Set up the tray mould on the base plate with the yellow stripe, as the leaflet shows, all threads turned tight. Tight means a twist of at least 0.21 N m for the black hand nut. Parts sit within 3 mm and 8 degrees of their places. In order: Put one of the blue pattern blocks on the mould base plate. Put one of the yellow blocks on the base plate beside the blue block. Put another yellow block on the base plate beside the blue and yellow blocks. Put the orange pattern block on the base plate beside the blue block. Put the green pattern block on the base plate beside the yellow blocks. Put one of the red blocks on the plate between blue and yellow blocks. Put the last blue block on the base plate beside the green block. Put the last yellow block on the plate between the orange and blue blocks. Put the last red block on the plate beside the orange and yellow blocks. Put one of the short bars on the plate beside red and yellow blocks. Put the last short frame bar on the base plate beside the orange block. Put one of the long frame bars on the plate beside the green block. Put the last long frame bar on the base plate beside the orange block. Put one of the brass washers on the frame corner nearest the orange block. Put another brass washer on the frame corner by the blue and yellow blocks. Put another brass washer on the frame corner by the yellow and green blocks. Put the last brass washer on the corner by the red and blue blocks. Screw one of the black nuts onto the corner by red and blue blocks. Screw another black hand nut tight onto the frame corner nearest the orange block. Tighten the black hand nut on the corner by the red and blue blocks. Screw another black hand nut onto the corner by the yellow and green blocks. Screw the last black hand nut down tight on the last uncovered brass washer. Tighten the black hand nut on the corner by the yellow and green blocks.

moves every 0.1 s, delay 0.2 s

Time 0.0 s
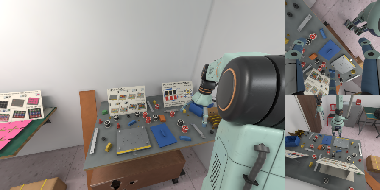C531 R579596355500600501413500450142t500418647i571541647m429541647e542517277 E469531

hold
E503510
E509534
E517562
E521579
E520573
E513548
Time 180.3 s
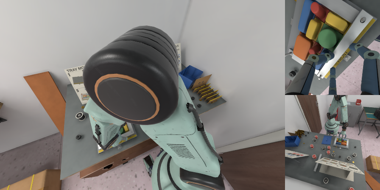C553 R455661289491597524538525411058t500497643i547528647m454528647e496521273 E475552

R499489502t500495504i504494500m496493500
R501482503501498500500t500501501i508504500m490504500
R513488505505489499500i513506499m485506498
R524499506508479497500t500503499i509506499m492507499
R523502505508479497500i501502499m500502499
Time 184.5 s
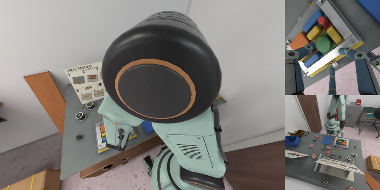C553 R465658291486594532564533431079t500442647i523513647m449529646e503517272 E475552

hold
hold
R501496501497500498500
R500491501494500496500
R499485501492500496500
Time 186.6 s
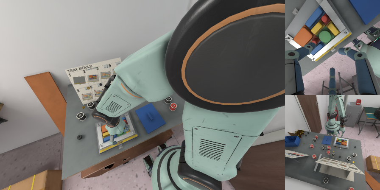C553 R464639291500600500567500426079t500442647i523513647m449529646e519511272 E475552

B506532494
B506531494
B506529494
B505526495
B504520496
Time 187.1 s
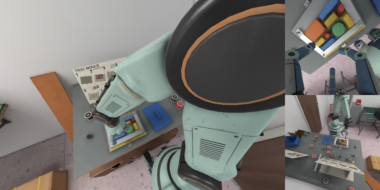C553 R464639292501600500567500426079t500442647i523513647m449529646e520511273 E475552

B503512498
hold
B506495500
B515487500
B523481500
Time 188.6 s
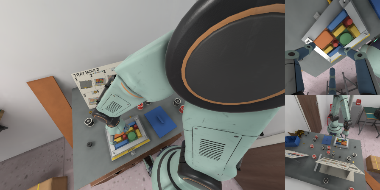C553 R464639291501600500567499426079t500442647i523513647m449529646e518511272 E475552

R503477501t500492500i533519500m494504500
R508466501500502500500
R513457503500504500500t500494500
R521453508500508500500
R527451513500511499500
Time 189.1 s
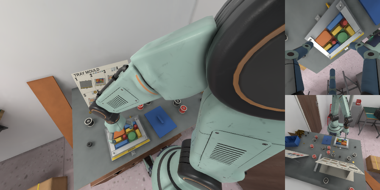C553 R467628292500600500565500424110t500435647i553530647m445532647e526509269 E475552

R531454519500514499500i501501500
R534458525500516499500
R535466531500517499500
R535471538500518499500
R534478543500519499500
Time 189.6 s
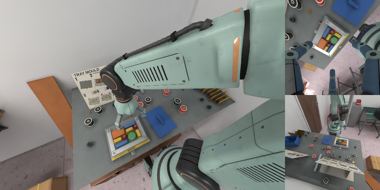C553 R483603302499600500545500411114t500435647i556533647m444533647e548505257 E475552

R533483549500520499500
R529490552501520498500
R526496554501520498500
R522502556501521499500
R519507559501521499500
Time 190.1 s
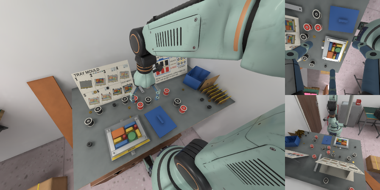C553 R501593326499600499510499401114t500435647i556533647m444533647e545505254 E475552

R515513559501520499500
R510517558501520499500
R506521559501520499500
R502524558501519499500
R499528557501519499500
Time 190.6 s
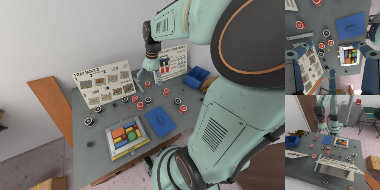C553 R509598357500600499472499404114t500435647i556533647m444533647e535509276 E475552

R496531555502519500500
R492534551502518500500
R489537550501518500500
R486538547501517500500
R483542546501516500500
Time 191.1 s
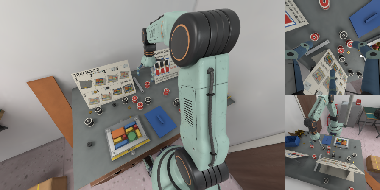C553 R508613386500600499441499419114t500435647i556533647m444533647e529523304 E475552

R481544541502515500500
R479546537502516500500
R478548533501515500500
R478551529501514500500
R479552522501513500500
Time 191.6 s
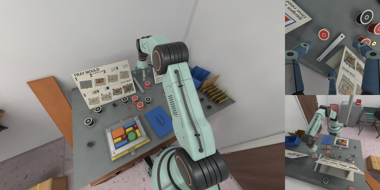C553 R498635409500600499420500440114t500435647i556533647m444533647e522547327 E475552

R482547515501510500500
R487538509501506501500
R493528505
R497515502
R499506500501500500500
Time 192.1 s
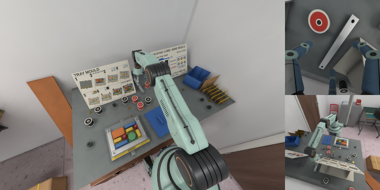C553 R489659418500600499410500456114t500435647i556533647m444533647e516574337 E475552

hold
hold
Rt500510500
Rt500525501
Rt500523501
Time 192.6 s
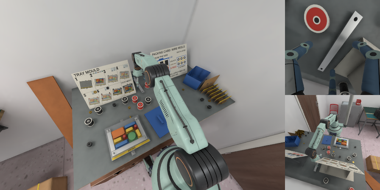C553 R489661418500600500410500456114t500435647i556533647m444533647e515576338 E475552

Rt500520500
Rt500518499
Rt500517499
Rt500511499
hold
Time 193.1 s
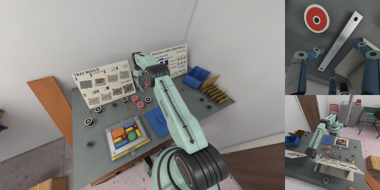C553 R489661418500600500410500456091t500470647i556533647m444533647e515576338 E475552

hold
R502504499
R503510498
R502514499
R501515500
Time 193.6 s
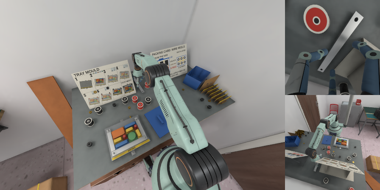C553 R489662418500600500410500456086t500477647i556533647m444533647e515576338 E475552

R501513500
R500510500
R500506500
hold
hold
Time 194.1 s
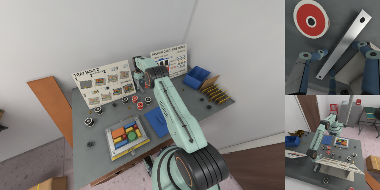C553 R490669418500600500410500456086t500477647i556533647m444533647e515579339 E475552

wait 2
Rt500513500i487492501m513492501
hold
Rt500514498i489494500m511493500
Rt500511497i491494499m508495499
Rt500518492i492493498m509494498
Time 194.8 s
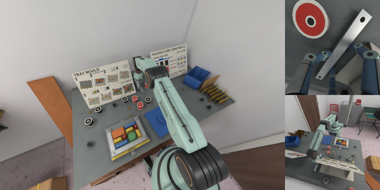C553 R490669418500600500410500456064t500488647i546527648m454527647e515579339 E475552

Rt500519490i492491498m509492498
Rt500518491i492489498m509489498
Ri492484498m509485498
Ri492481498m508481498
hold
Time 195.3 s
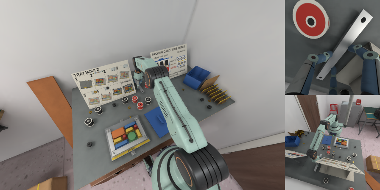C553 R490669418500600500410500456057t500492647i543528646m458528646e515580339 E475552

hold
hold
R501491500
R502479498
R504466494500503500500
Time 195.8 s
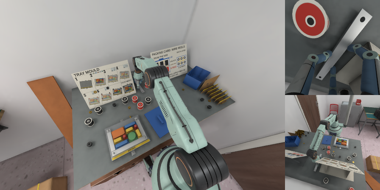C553 R490669417500600500410500456057t500490648i543526646m458526646e515579339 E475552

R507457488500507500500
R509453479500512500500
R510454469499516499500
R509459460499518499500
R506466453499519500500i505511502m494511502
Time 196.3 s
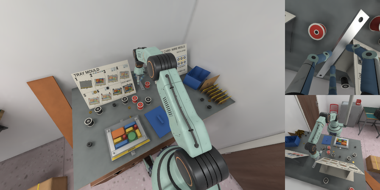C553 R493648411500600501405500468040t500500643i539517646m462517645e517560333 E475552

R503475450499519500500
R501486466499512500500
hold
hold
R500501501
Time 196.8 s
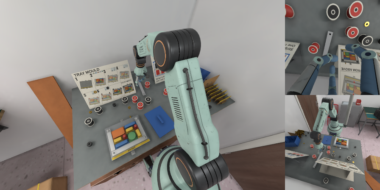C553 R495634390500600501400500496053t500508638i542523647m458524647e521534316 E475552

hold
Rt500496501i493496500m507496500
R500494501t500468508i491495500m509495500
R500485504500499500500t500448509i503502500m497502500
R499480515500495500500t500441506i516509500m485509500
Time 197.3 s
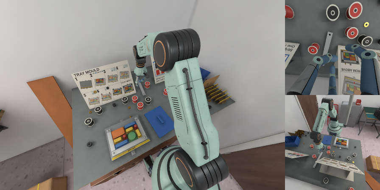C553 R495634390500600500400500496047t500505639i539522647m461522647e521535316 E475552

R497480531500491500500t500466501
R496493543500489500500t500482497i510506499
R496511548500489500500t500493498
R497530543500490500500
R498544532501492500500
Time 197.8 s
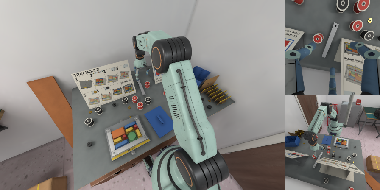C553 R494627405500600500402500482102t500442647i552530647m449530647e520542322 E475552

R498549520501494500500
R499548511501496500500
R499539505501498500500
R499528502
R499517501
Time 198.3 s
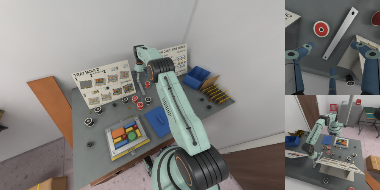C553 R493650417500600500404500471105t500440647i553530647m448530647e518567336 E475552

hold
hold
hold
Rt500506500m499501500
Rt500524500
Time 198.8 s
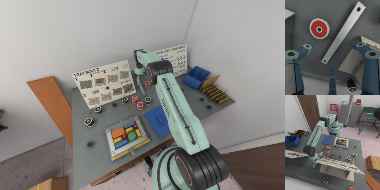C553 R493656418500600500405500470105t500440647i553530647m448530647e517571337 E475552

Rt500521501
Rt500519500
Rt500517499
R500500500500499500500
hold
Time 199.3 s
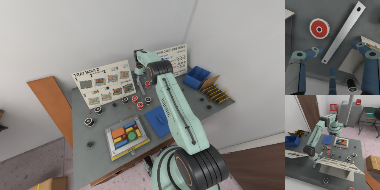C553 R493656418500600500405500470089t500465647i553530647m447531647e517571337 E475552

hold
hold
R501506500
R502512500
R501516500
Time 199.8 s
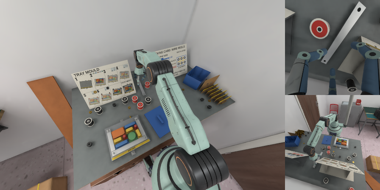C553 R493656418500600500405500469082t500475646i553530647m447531647e517571337 E475552

R500518500
R500519500
R500518500
R500514500
R500511500
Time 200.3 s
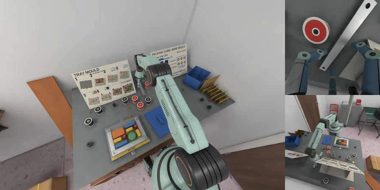C553 R494665418500600500405500469082t500475646i553530647m447531647e517575338 E475552

R500505500
hold
hold
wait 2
Rt500511501i486492500m513492500
hold
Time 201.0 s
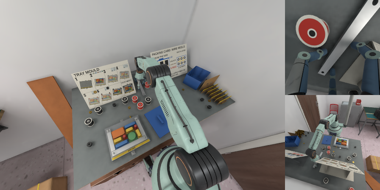C553 R494669418500600500405500469082t500475646i553530647m447531647e517578339 E475552

Rt500513500m511493500
Rt500512497i492494499m506497499
Rt500518494i491493499m505496499
Rt500520491i490490498m506494498
Rt500522489i490487498m507491498
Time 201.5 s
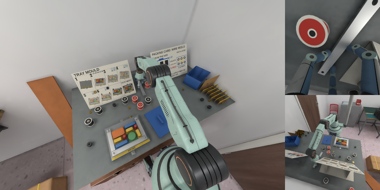C553 R494669418500600500405500470056t500487648i540525647m460525647e517578339 E475552

Rt500524486i490484498m507486498
Rt500525483i491481497m508482498
Rt500526481i491480496m509480497
hold
hold
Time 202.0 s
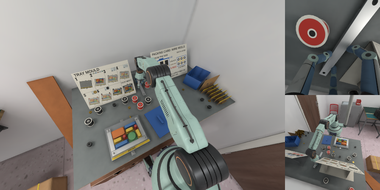C553 R494669418500600500405500469053t500491647i539526647m461527646e517578339 E475552

R500488500
R501476499
R505468496500499500500
R511467491500497500500
R519467480499491500500
